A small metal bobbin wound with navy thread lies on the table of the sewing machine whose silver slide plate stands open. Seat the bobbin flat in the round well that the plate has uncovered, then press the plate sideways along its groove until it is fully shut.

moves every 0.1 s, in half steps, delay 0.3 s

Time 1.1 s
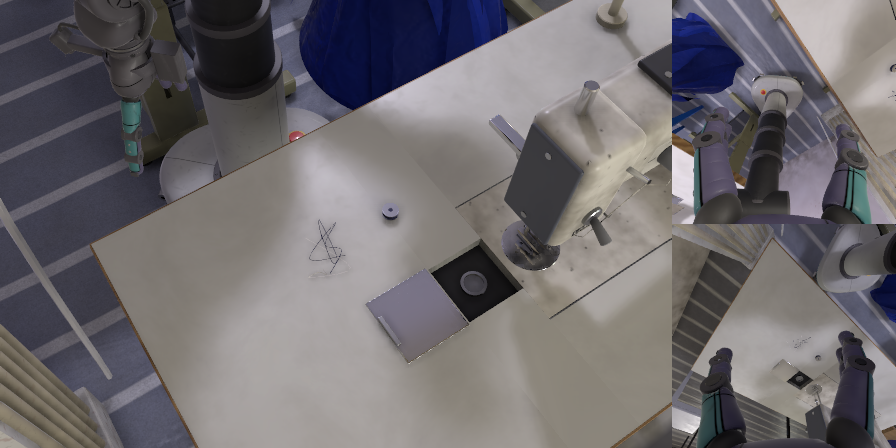C560 R458628351500600500523500597083t500450596i508549597m492549597e487558390 L522625443500600500477500403083t500550596i508451597m492451597e527572497

hold
R504502501500506500500t500504500i500496500m500496500
R508508502499516498500t500507500i500493500m500493500
R519518508497534495500t500510500i500490500m500490500
R532528512495552490500t500511500i500490500m500490500
R542536513495564488500t500509500i500489500m500489500
R546538514498570487500t500507500i500489500m500489500
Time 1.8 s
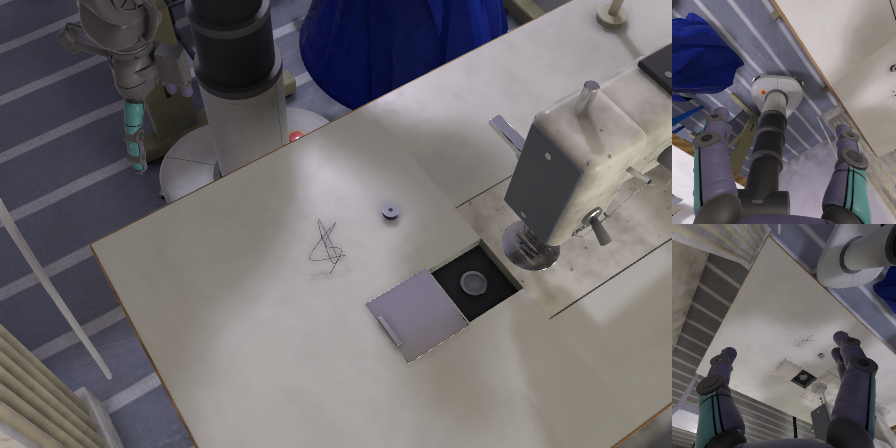C560 R459629352502600499532500595077t500455596i508544597m492544597e488558390 L522625442500600500477500403083t500550596i508451597m492451597e527572497

R544538513498570487500t500505500i500489500m500489500
R540536514498570485500t500505500i500489500m500489500
R538534514501572484500t500506500i500490500m500490500
R536530513501572482500t500507500i500495500m500495500
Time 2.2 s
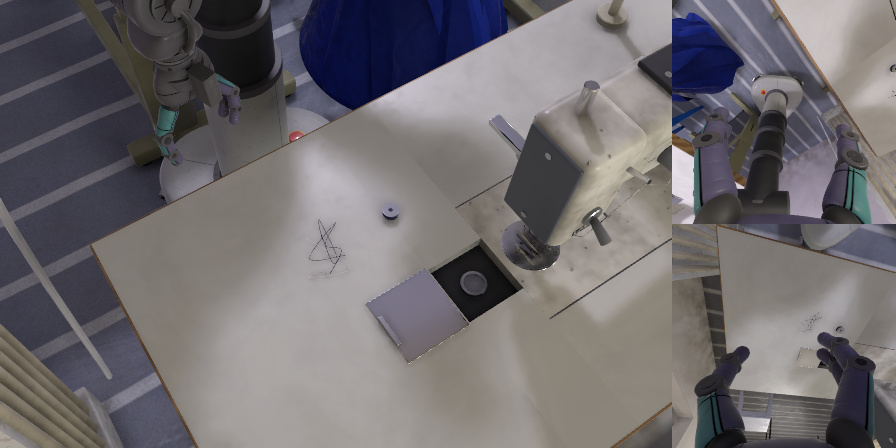C560 R469637354509599494572498570054t500466597i508531597m492531597e493562392 L522625442500600500477500403083t500550596i508451597m492451597e527572497

R534528512504570480500t500508500i500496500m500496500
R531528509504570480500t500508499
R531528509506570479500t500504499i500493499m500493499
R530526511507570477500t500518494i500484495m500484495
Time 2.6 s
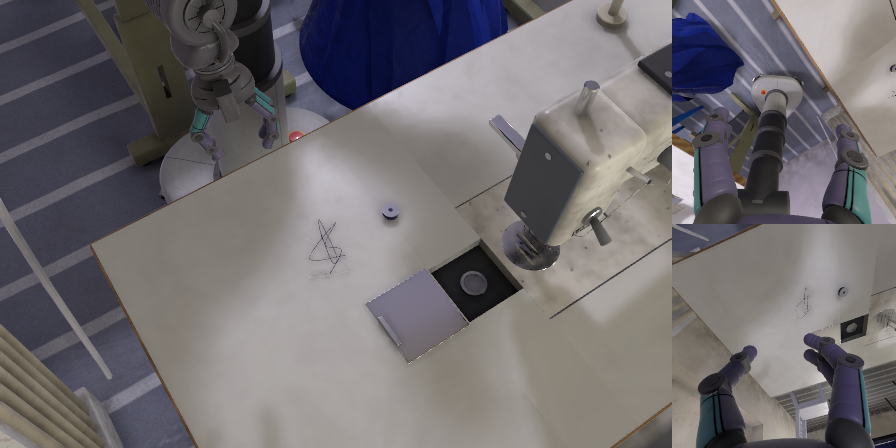C560 R477644357516598488596487524037t500473597i508521597m492521597e496565394 L522625442500600500477500403083t500550596i508451597m492451597e527572497

R528524511509568478500t500502500i500500499m500500499
R526524510511568476500i500505501m500505501
R529524509512568474500
R529524509512566474500
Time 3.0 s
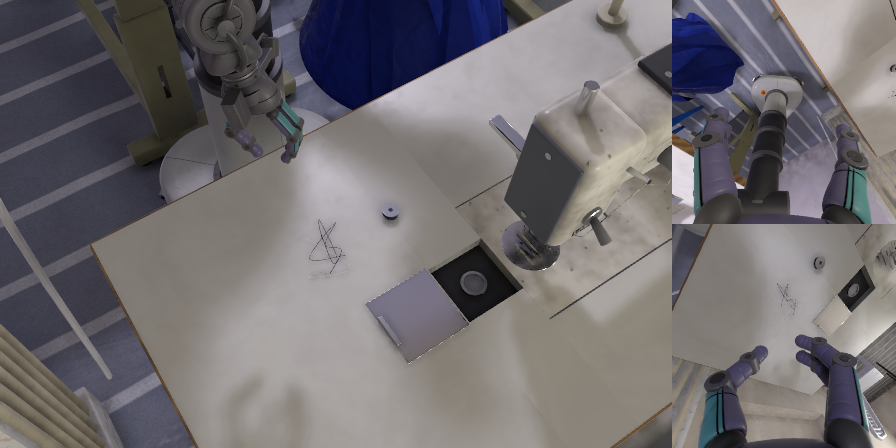C560 R484650359524595482592472472015t500485594i508511595m492511595e497566394 L522625442500600500477500403083t500550596i508451597m492451597e527572497

R529526509514566475500
R530528511514566473500
R532528512515564471500
R534530510518564470500
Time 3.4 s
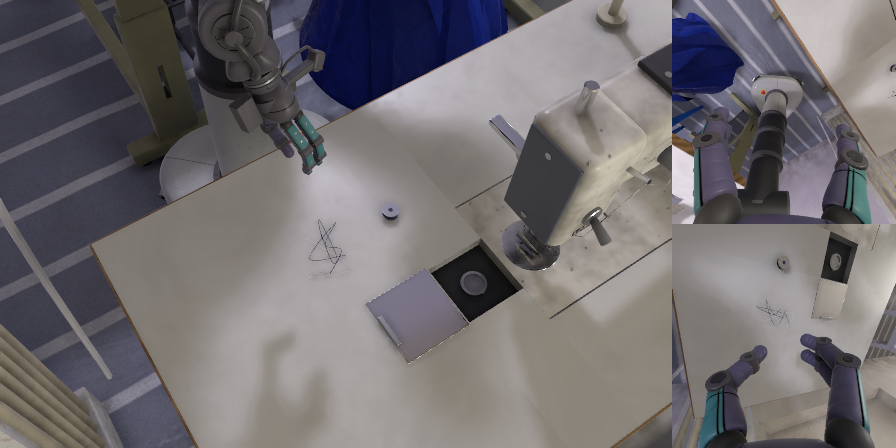C560 R490655361531592477560462430027t500480596i508519597m492519597e496567391 L522625443500600500477500403083t500550596i508451597m492451597e527572497

R538534512520564468500
R542538515520562468500
R548542515520560468500
R552548516523558467500
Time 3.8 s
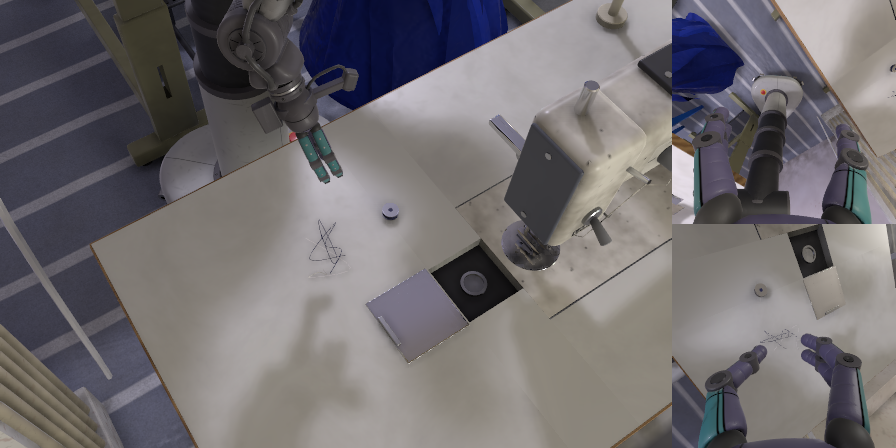C560 R496661363537588472518464409028t500480596i508519597m492519597e495571387 L522625443500600500477500403083t500550596i508451597m492451597e527572497

R550550513518546474500
R543550509511528485500
R532542505504512493500e520546510
R518530501
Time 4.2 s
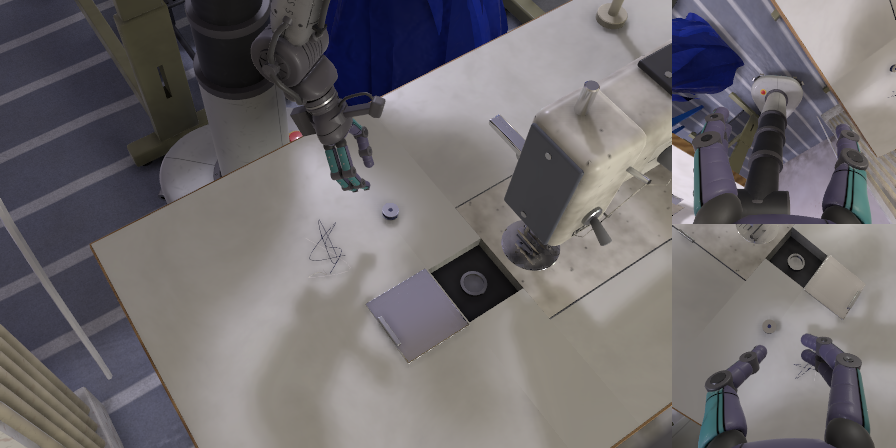C560 R508671366545583467464483408028t500480596i508519597m492519597e495579383 L522625443500600500477500403083t500550596i508451597m492451597e527572497

R508518500
hold
hold
hold
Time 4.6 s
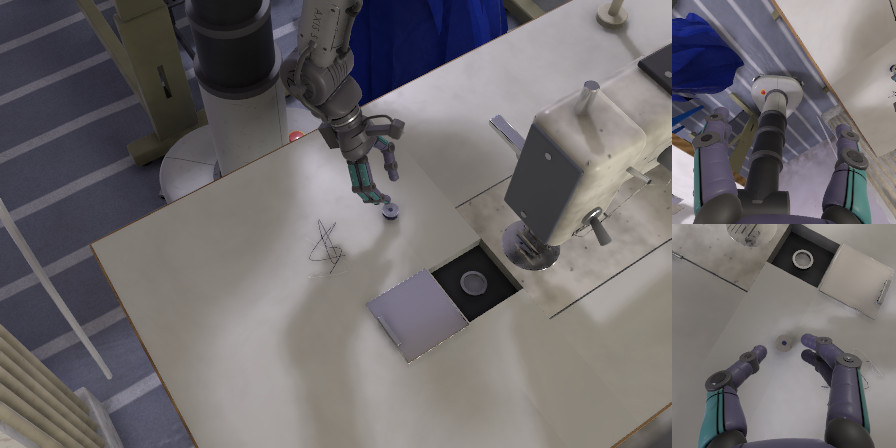C560 R514680367546582466455488412028t500480596i508519597m492519597e498588383 L522625443500600500477500403083t500550596i508451597m492451597e527572497

hold
R503510497
R506520495
R506526495
R506526495
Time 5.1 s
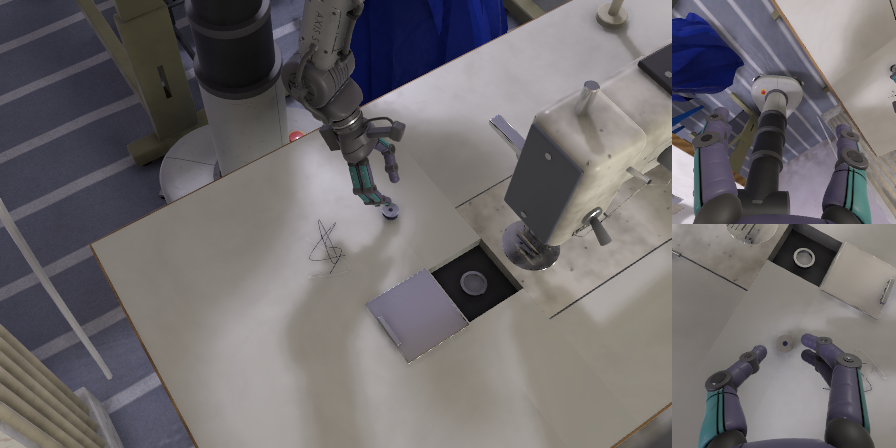C560 R514680367546582466455488411028t500480596i508519597m492519597e498589384 L522625443500600500477500403083t500550596i508451597m492451597e527572497

R506522495
R504518495
R503512497
R502508499
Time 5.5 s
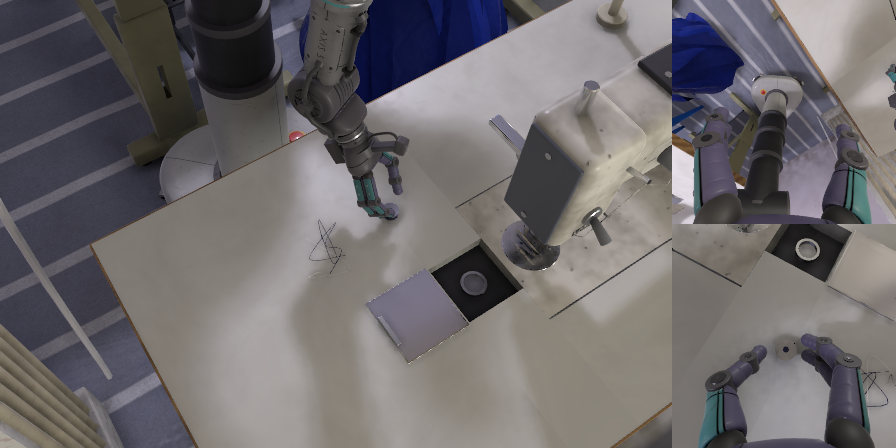C560 R516686366546582466455488411028t500480596i508519597m492519597e499594383 L522625442500600500477500403083t500550596i508451597m492451597e527572497

hold
hold
Rt500501500i500498500m500498500
Rt500505500i500494500m500494500
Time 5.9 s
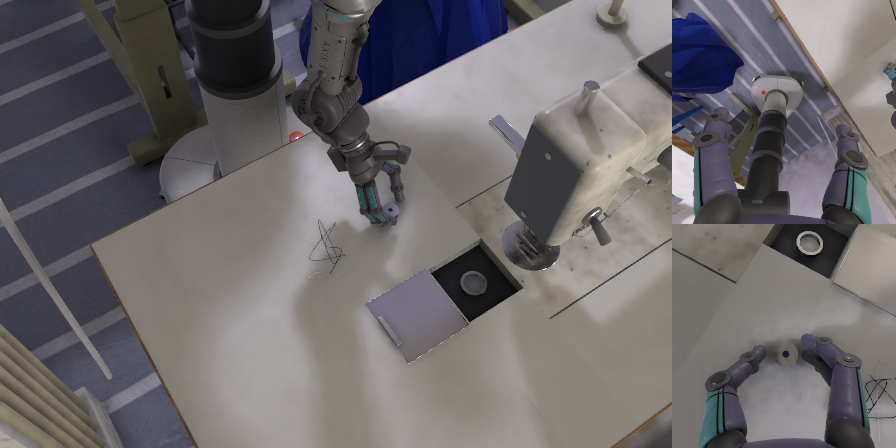C560 R516688365546582466455488411028t500480596i508519597m492519597e499598383 L522625443500600500477500403083t500550596i508451597m492451597e527572497

hold
Rt500505500i500494500m500494500
Rt500505500i500495500m500495500
Rt500502499i500498499m500497499
Rt500506498i500496498m500494498
Rt500507497i500495498m500492497
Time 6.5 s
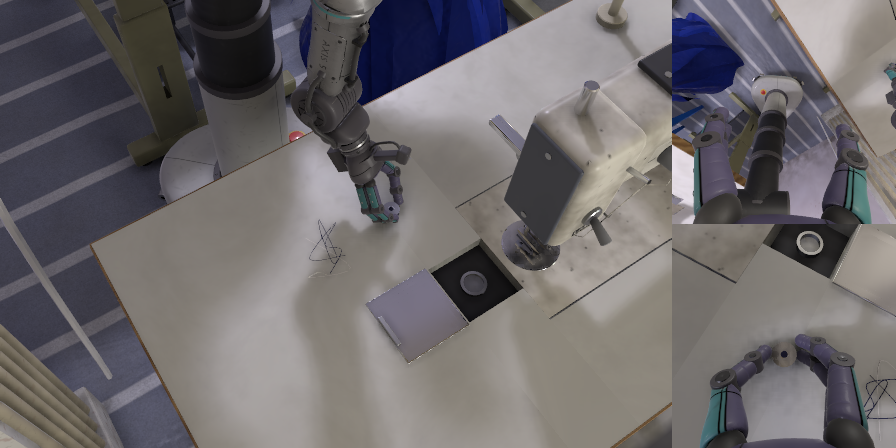C560 R516688365546582466455488411018t500485596i508514597m492514597e499598383 L522625443500600500477500403083t500550596i508451597m492451597e527572497

Rt500506498i500496499m500493498
hold
Rt500504499m500492498
hold
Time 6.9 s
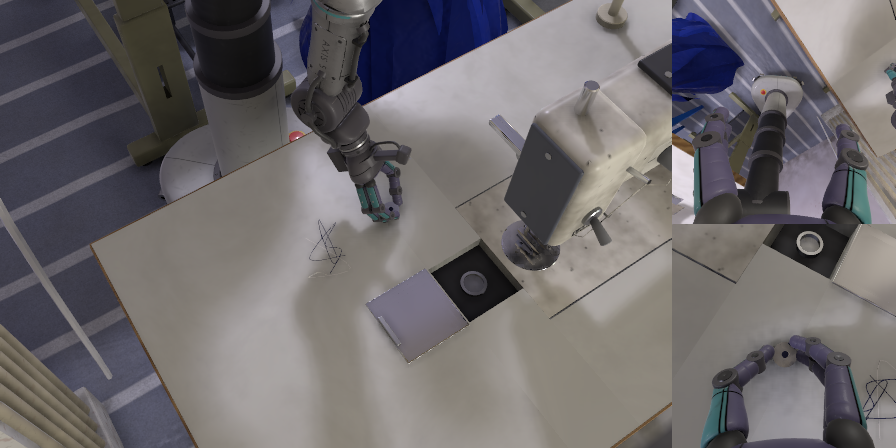C560 R516688365546582466455488411013t500487595i508509596m492514597e499598383 L522625442500600500477500403083t500550596i508451597m492451597e527572497

Rt500505499
R500498500
R500492500
R503484497
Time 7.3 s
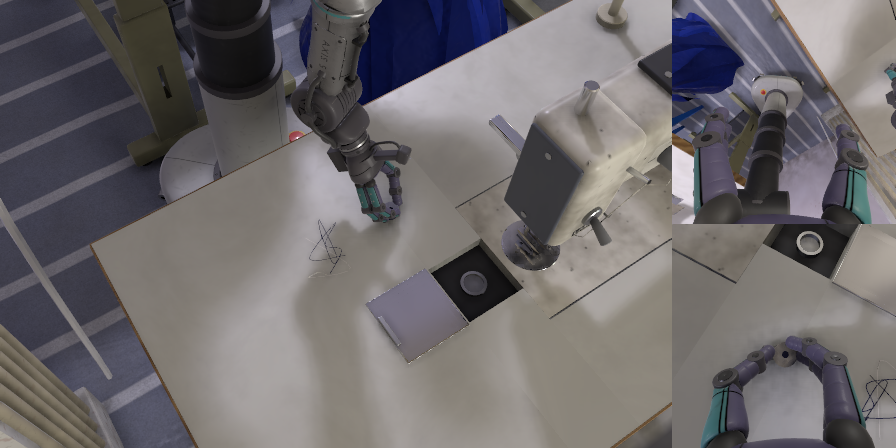C560 R516688365546582466455488411012t500487595i508507595m492514597e499598383 L522625443500600500477500403083t500550596i508451597m492451597e527572497

R515478484
R531478468500498500500
R546484451500496500500
R558490440500496500500
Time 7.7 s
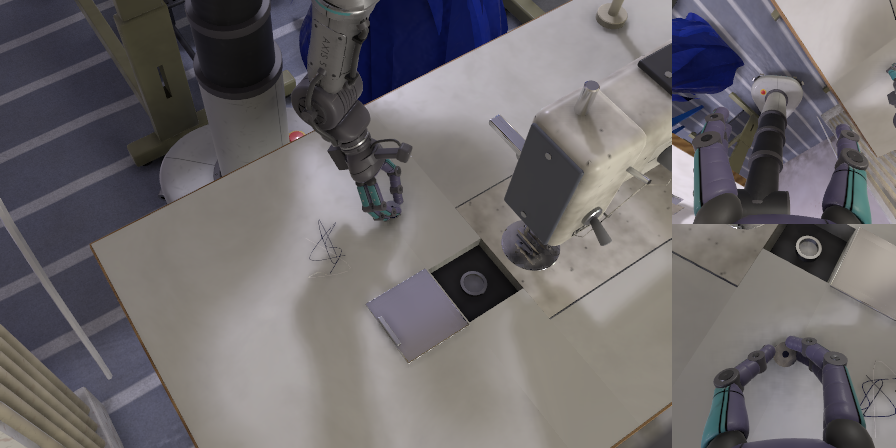C560 R517687365546582466455488411012t500487596i508507595m492514597e498596383 L522625442500600500477500403083t500550596i508451597m492451597e527572497

R563494438500496500500
R562496441501496498500
R553498449500496500500
R540502458
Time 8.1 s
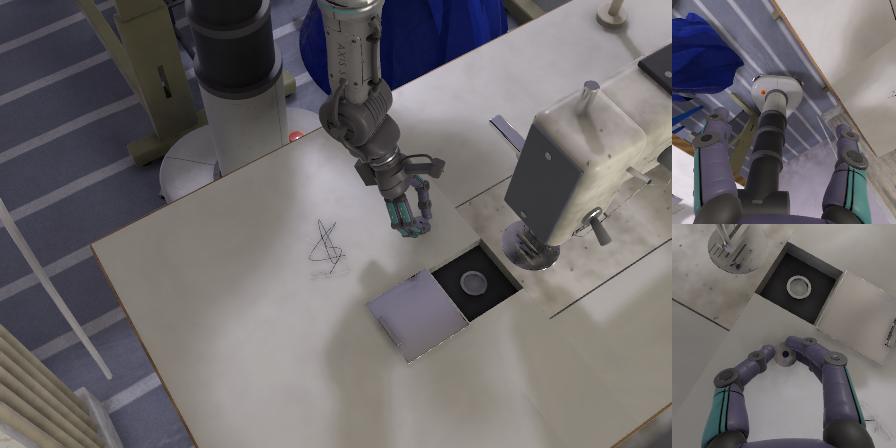C560 R526683355546582467457488410012t500487596i508507595m492514597e496594381 L522625443500600500477500403083t500550596i508451597m492451597e527572497

R525506472
R513508485
hold
hold
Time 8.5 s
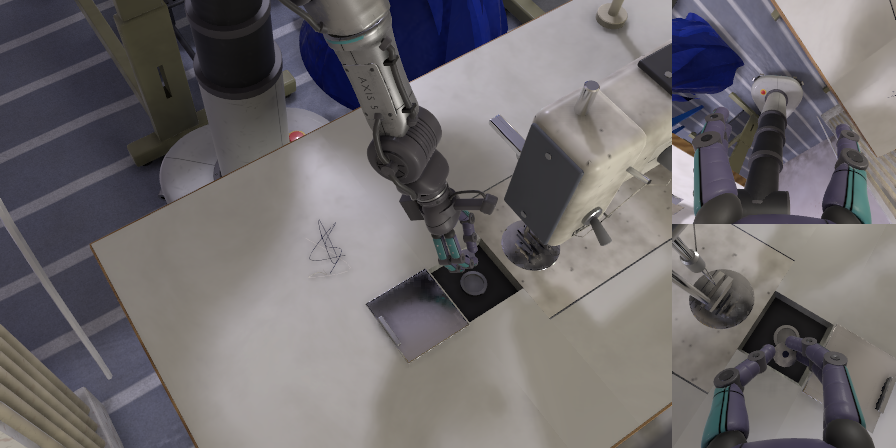C560 R537683344547582468459488409012t500487596i508507595m492514597e492602377 L522625442500600500477500403083t500550596i508451597m492451597e527572497

R500500500
hold
hold
R504508501
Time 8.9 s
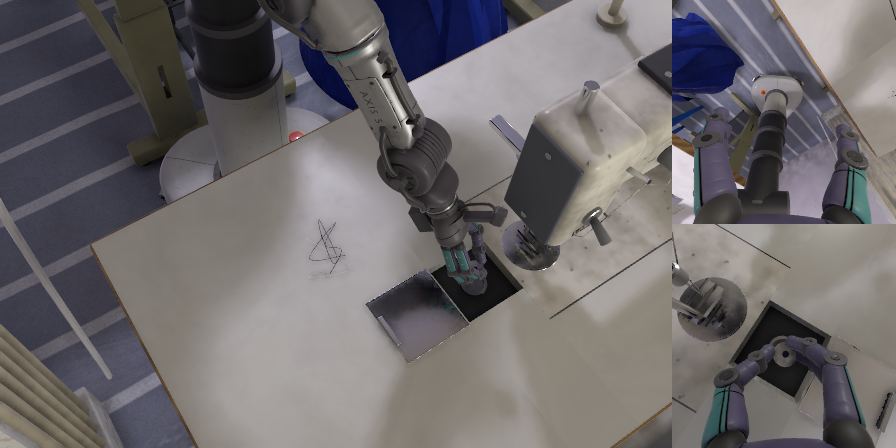C560 R539684342547582468459488409012t500487596i508507595m492514597e491606377 L522625442500600500477500403083t500550596i508451597m492451597e527572497

R504518499m500491497
R504524499
R502522499
R502516501
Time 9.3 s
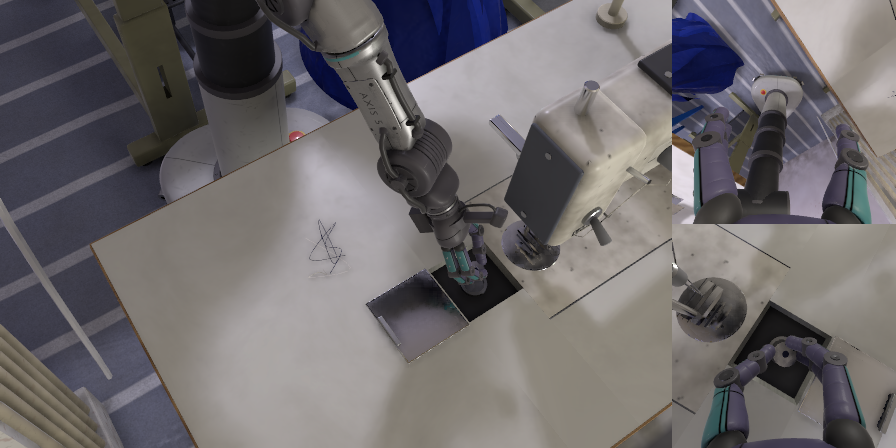C560 R539685342547582468459488409012t500487596i508507595m492514597e491607377 L522625443500600500477500403083t500550596i508451597m492451597e527572497

R500512500
R498508499
R498504499t500504499m500493498
R500502500t500501500m500498500
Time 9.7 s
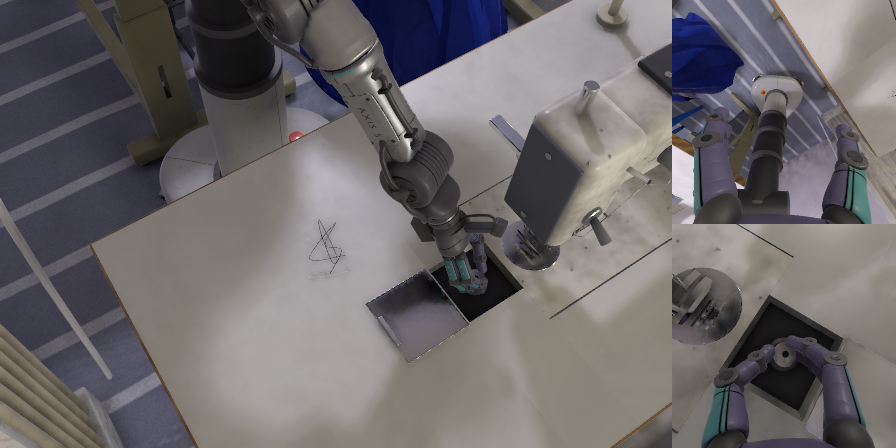C560 R540690342547582468459488409012t500487596i508507595m492514597e490613378 L522625442500600500477500403083t500550596i508451597m492451597e527572497

Rt500499500m500501500
Ri500501500
Rt500499500i500502500m500501500
Rt500499500
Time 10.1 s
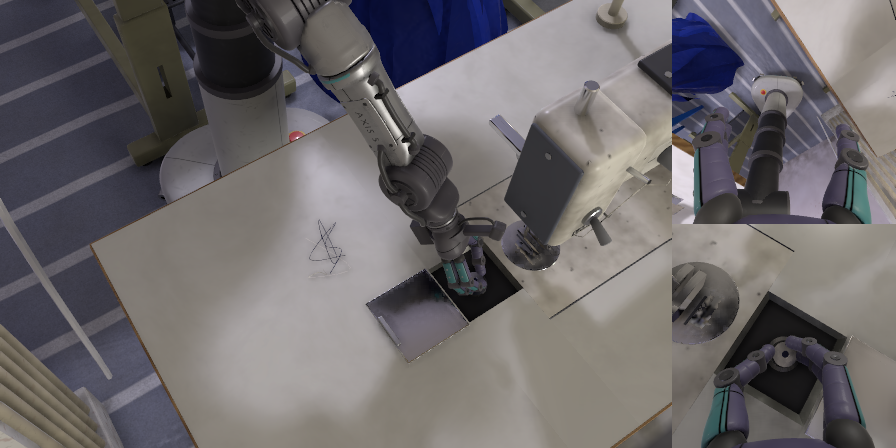C560 R540691341547582468459488409012t500487596i508507595m492514598e489615379 L522625442500600500477500403083t500550596i508451597m492451597e527572497

Rt500497500i500504501m500503500
Rt500495500i500508501m500504499
Rt500496500i500508501m500503499
Rt500498500i500507501m500501499
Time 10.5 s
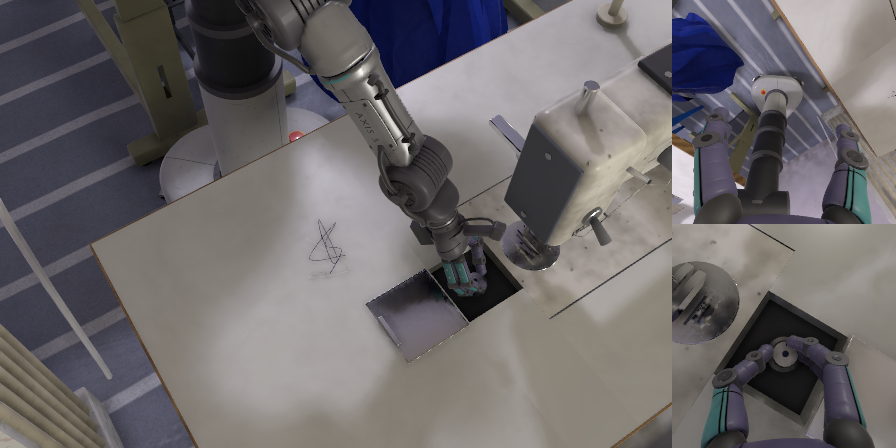C560 R540691342547582468459488409015t500485596i508508595m492516598e489615379 L522625442500600500477500403083t500550596i508451597m492451597e527572497

hold
hold
hold
hold
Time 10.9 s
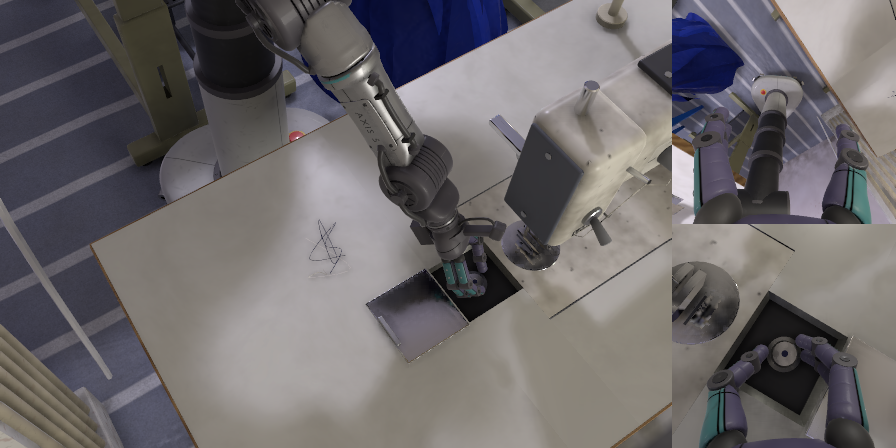C560 R540691342547582468459488409025t500481596i508516596m492519597e489615379 L522625442500600500477500403083t500550596i508451597m492451597e527572497

R498484499
R492470498
R469466484503506497500
R444468470506514494500
R437478466511522493500
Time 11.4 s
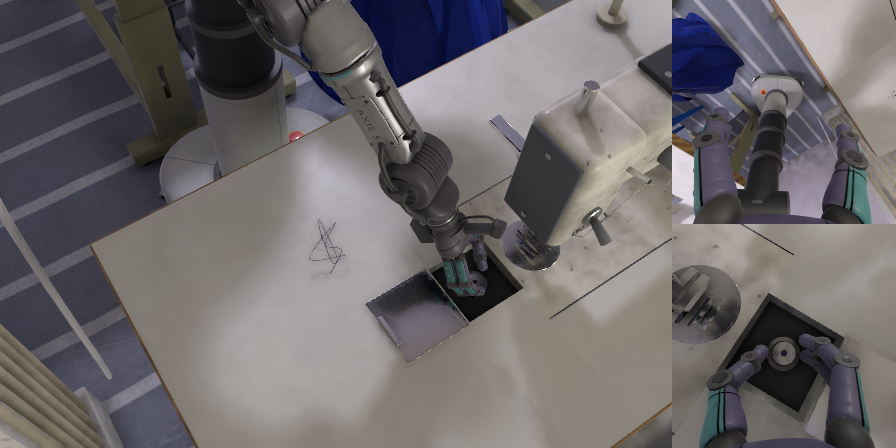C560 R540690342547582468459488409025t500481596i508518597m492518597e490614378 L522625442500600500477500403083t500550596i508451597m492451597e527572497

R438490469516530490500
R440498469516532488500
R441500467516532490500
R442506470512524493500
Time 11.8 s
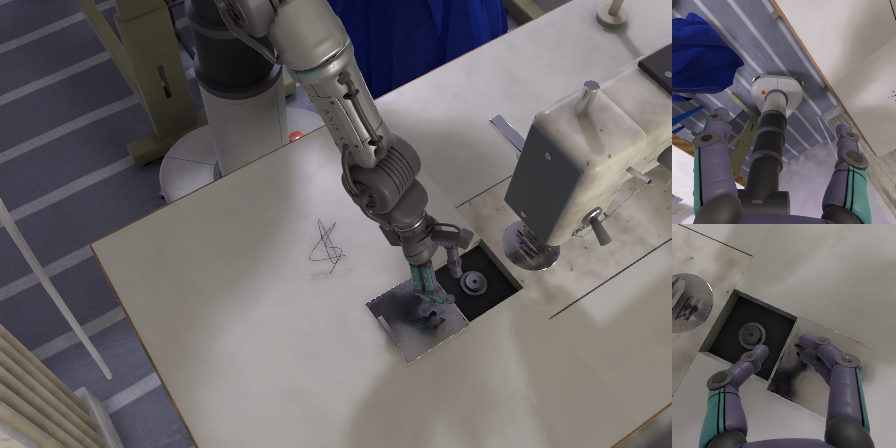C560 R529684336547582467448495415026t500481596i508518597m492518597e485604372 L522625442500600500477500403083t500550596i508451597m492451597e527572497

R447510474508516494500
R466516481
R486518492
R496512499
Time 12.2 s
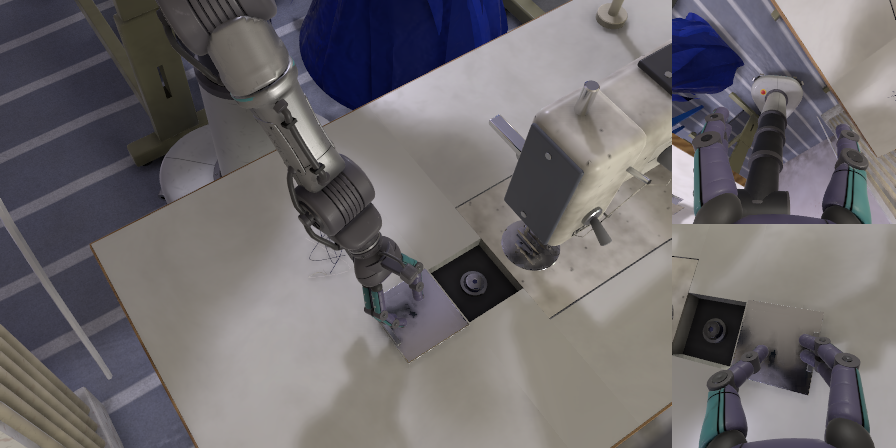C560 R516684329546582466432508427026t500481596i508518597m492518597e474604366 L522625442500600500477500403083t500550596i508451597m492451597e527572497

hold
hold
hold
R505500504
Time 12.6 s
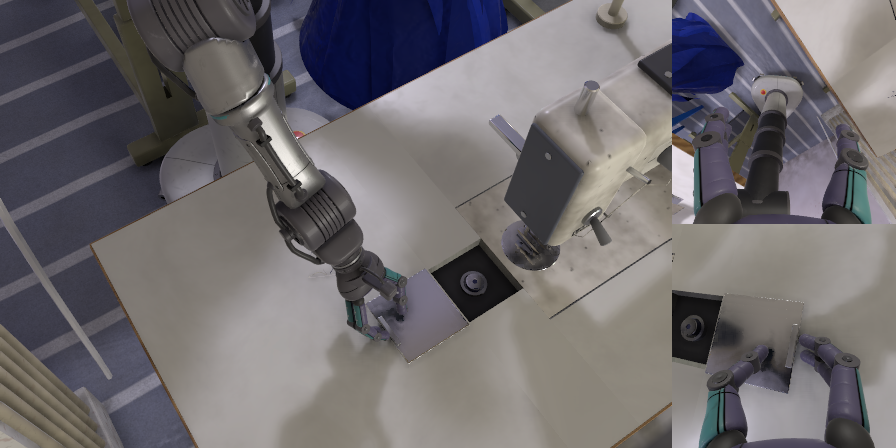C560 R513687327546582466431509428026t500481596i508518597m492518597e469608365 L522625442500600500477500403083t500550596i508451597m492451597e527572497

R510500507
R519498512
R528498517
R537500522
R541500525m500498500
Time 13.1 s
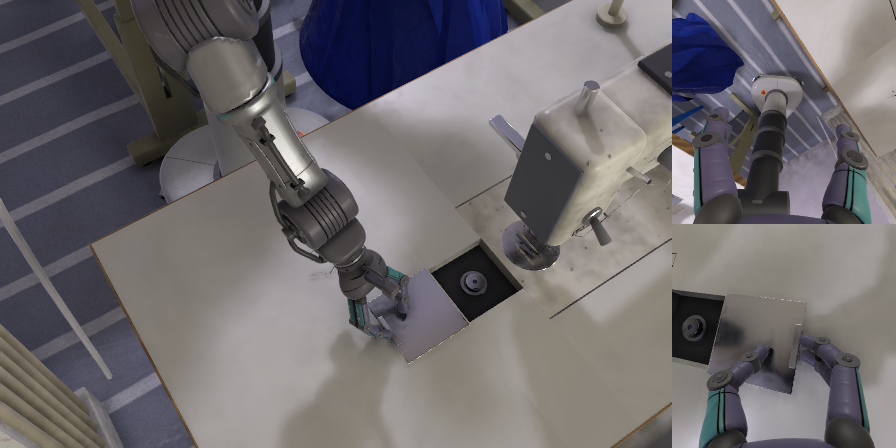C560 R514687328546582466431509428026t500481596i508518597m492518597e470608365 L522625442500600500477500403083t500550596i508451597m492451597e527572497

R542498527
R542498525m500497500
R541500525
R537500524m500496500
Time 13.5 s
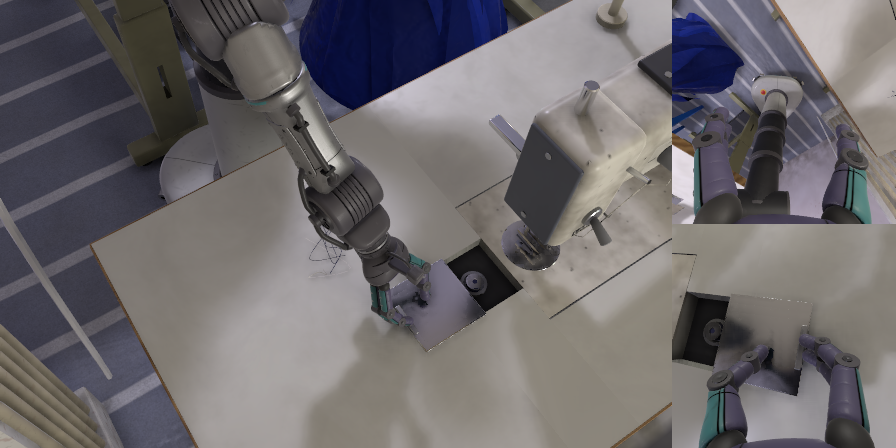C560 R521687332546582466431509428026t500481596i508518597m492520597e477607368 L522625442500600500477500403083t500550596i508451597m492451597e527572497

R530500519
R523500513
R514500508
R508500507m500497499
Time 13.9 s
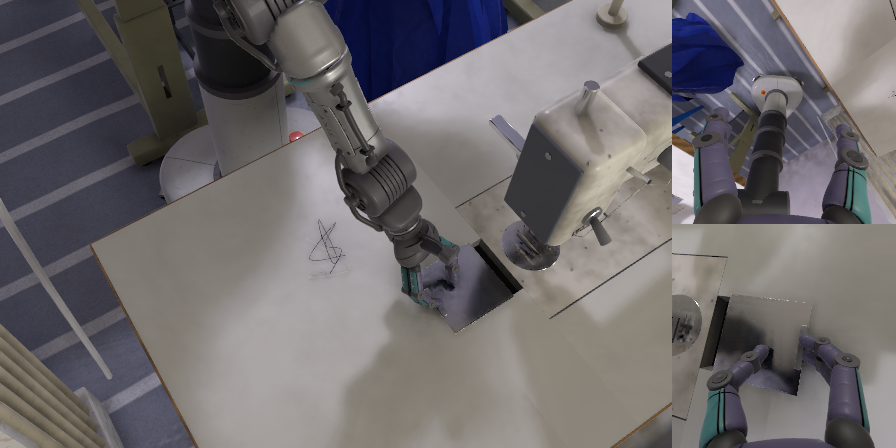C560 R530687338546582466431509428026t500481596i508518597m492519597e485607373 L522625443500600500477500403083t500550596i508451597m492451597e527572497

R505498504
hold
Rm500494499
hold
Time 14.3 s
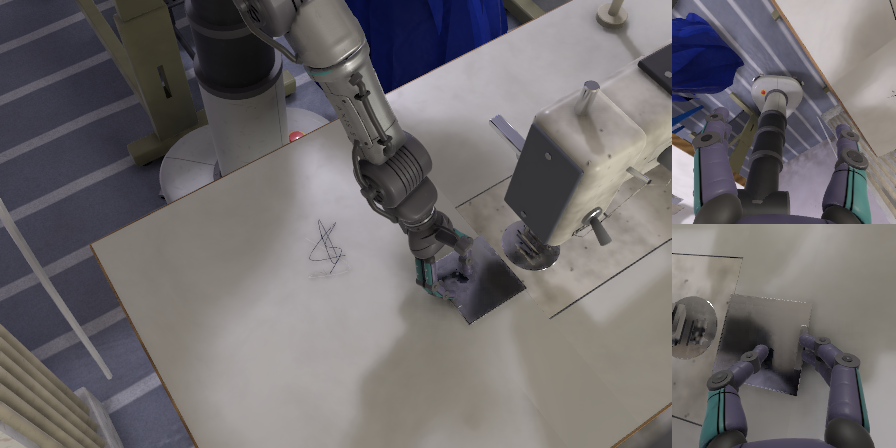C560 R533687340546582466431509428026t500481596i508518597m492520597e488607375 L522625442500600500477500403083t500550596i508451597m492451597e527572497

Rt500498500i500502500m500495499
R496494499t500495500i500506500m500499499
R490484499t500491500i500509500m500504500
R482468503t500489500i500511500m500510500
R474452509t500488500i500512500m500514500e499434491
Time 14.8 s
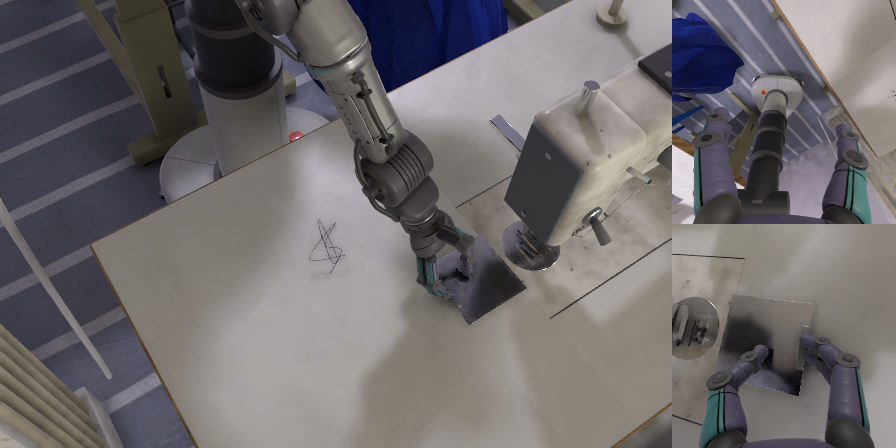C560 R533687340546582466431509428028t500480596i508519597m492520597e488607375 L522625442500600500477500403083t500550596i508451597m492451597e527572497

R468444515t500491500i500510500m500512500
R467442519
R469448518
R475456513
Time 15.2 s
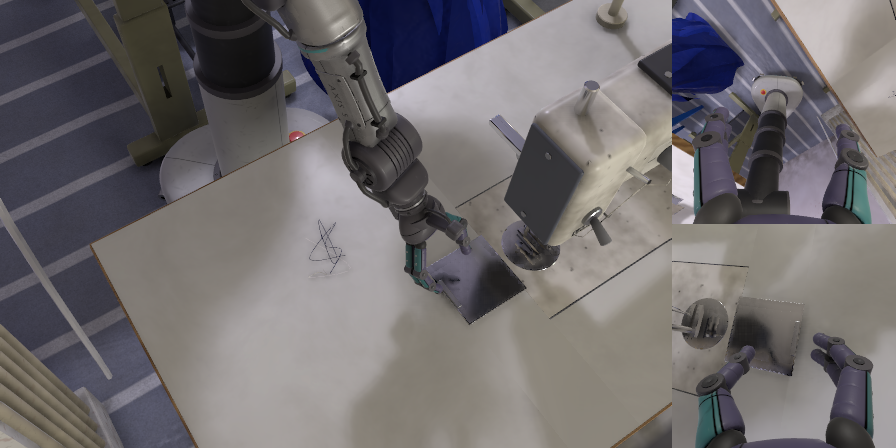C560 R529679341546582466431509428051t500468596i508531597m492529597e488598373 L522625442500600500477500403083t500550596i508451597m492451597e527572497

R483468509
R490480505
hold
hold
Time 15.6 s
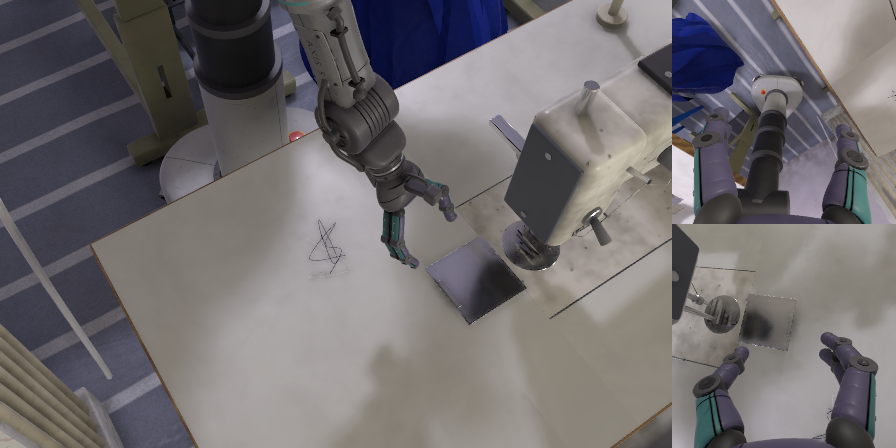C560 R523669344546582466431509428059t500465596i508535597m492535597e485584373 L522625442500600500477500403083t500550596i508451597m492451597e527572497

hold
hold
hold
hold
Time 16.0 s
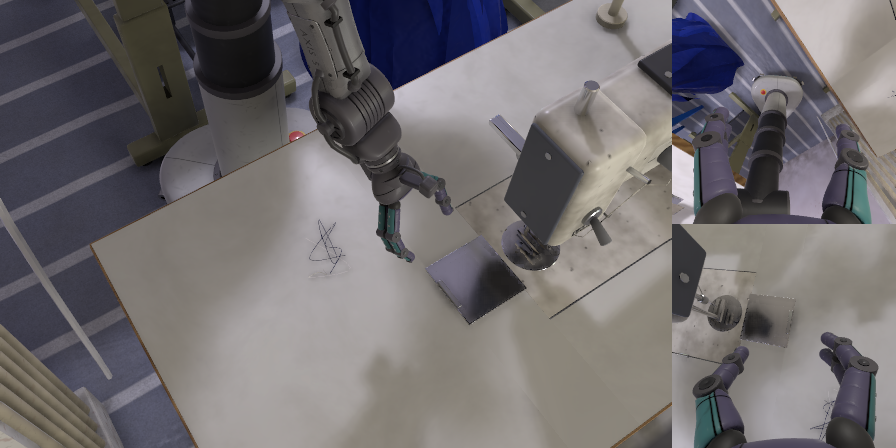C560 R522667345546582466431509428059t500465596i508535597m492535597e484581373 L522625442500600500477500403083t500550596i508451597m492451597e527572497

hold
hold
hold
hold
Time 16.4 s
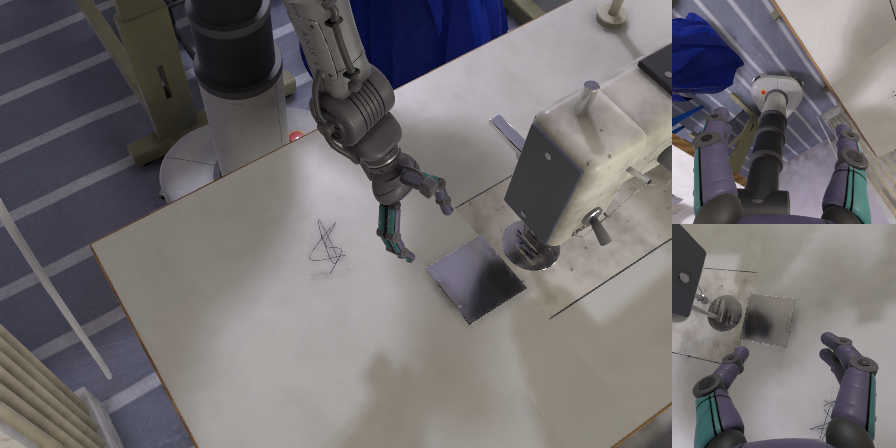C560 R522667345546582466431509428059t500465596i508535597m492535597e484581373 L522625442500600500477500403083t500550596i508451597m492451597e527572497

hold
hold
hold
hold
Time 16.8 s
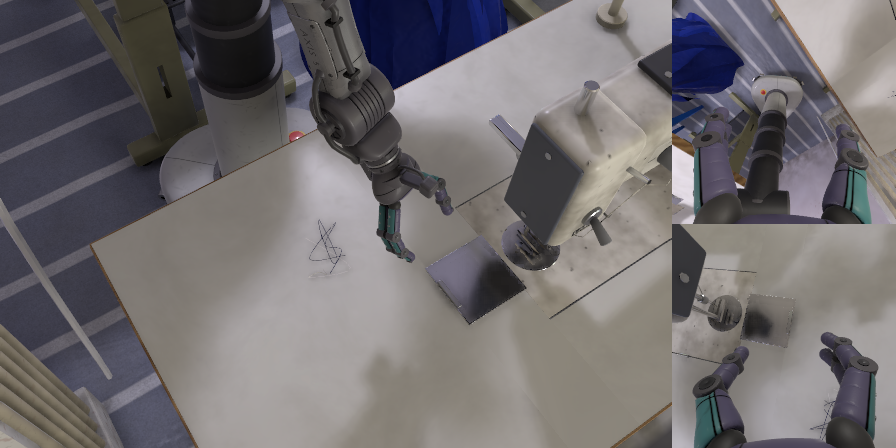C560 R522667345546582466431509428059t500465596i508535597m492535597e484581373 L522625442500600500477500403083t500550596i508451597m492451597e527572497

done
